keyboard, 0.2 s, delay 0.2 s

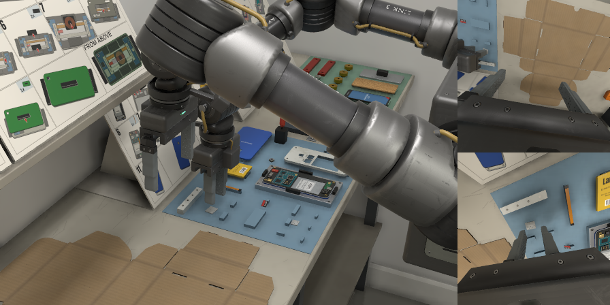R 0 783 1233, 1 100 0, 52 0 86, 30. L -77 608 1037, 0 100 0, -43 0 -90, 110. Base. Camera 823, 2 49 87, 100 -4 0

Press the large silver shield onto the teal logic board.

R> f2 w1 x3
